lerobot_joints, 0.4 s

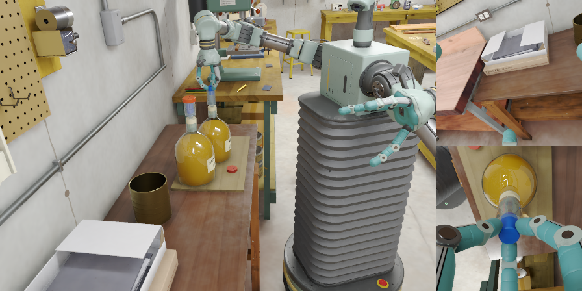R joints 108 33 -87 81 -125 133 -117, 541 -200 329, -1 -1 -100, 49 -87 0, 17, tips 0 -17 146, 14 8 146, -14 8 146. L joints -9 57 77 131 -126 102 -111, 344 516 416, 97 -6 -25, -5 -100 7, 142, tips 0 82 147, 71 -41 147, -71 -41 147. Torso joints 342. Base. Camera 789 1138 740, -17 -88 -45, -97 22 -6
{"right_j1.pos": 108.4, "right_j2.pos": 32.6, "right_j3.pos": -87.5, "right_j4.pos": 81.1, "right_j5.pos": -125.1, "right_j6.pos": 132.7, "right_j7.pos": -117.3, "right_grip.pos": 12, "right_thumb_x.pos": 0.0, "right_thumb_y.pos": -16.8, "right_thumb_z.pos": 145.7, "right_index_x.pos": 14.3, "right_index_y.pos": 7.9, "right_index_z.pos": 145.8, "right_middle_x.pos": -14.0, "right_middle_y.pos": 8.3, "right_middle_z.pos": 145.9, "left_j1.pos": -9.2, "left_j2.pos": 56.9, "left_j3.pos": 77.5, "left_j4.pos": 130.7, "left_j5.pos": -125.9, "left_j6.pos": 102.3, "left_j7.pos": -110.7, "left_grip.pos": 100, "left_thumb_x.pos": 0.0, "left_thumb_y.pos": 82.0, "left_thumb_z.pos": 146.6, "left_index_x.pos": 71.1, "left_index_y.pos": -41.0, "left_index_z.pos": 146.5, "left_middle_x.pos": -71.1, "left_middle_y.pos": -41.0, "left_middle_z.pos": 146.5, "t1.pos": 342.5, "forward.pos": 0.0, "left.pos": 0.0, "turn_left.pos": 0.0}

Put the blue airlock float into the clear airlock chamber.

{"right_j1.pos": 108.5, "right_j2.pos": 32.4, "right_j3.pos": -87.5, "right_j4.pos": 80.8, "right_j5.pos": -125.1, "right_j6.pos": 132.8, "right_j7.pos": -117.4, "right_grip.pos": 13, "right_thumb_x.pos": 0.0, "right_thumb_y.pos": -18.5, "right_thumb_z.pos": 145.9, "right_index_x.pos": 15.9, "right_index_y.pos": 8.6, "right_index_z.pos": 145.9, "right_middle_x.pos": -15.8, "right_middle_y.pos": 8.8, "right_middle_z.pos": 146.1, "left_j1.pos": -9.2, "left_j2.pos": 56.9, "left_j3.pos": 77.5, "left_j4.pos": 130.7, "left_j5.pos": -125.9, "left_j6.pos": 102.3, "left_j7.pos": -110.7, "left_grip.pos": 100, "left_thumb_x.pos": 0.0, "left_thumb_y.pos": 82.0, "left_thumb_z.pos": 146.6, "left_index_x.pos": 71.1, "left_index_y.pos": -41.0, "left_index_z.pos": 146.5, "left_middle_x.pos": -71.1, "left_middle_y.pos": -41.1, "left_middle_z.pos": 146.5, "t1.pos": 342.4, "forward.pos": 0.0, "left.pos": 0.0, "turn_left.pos": 0.0}
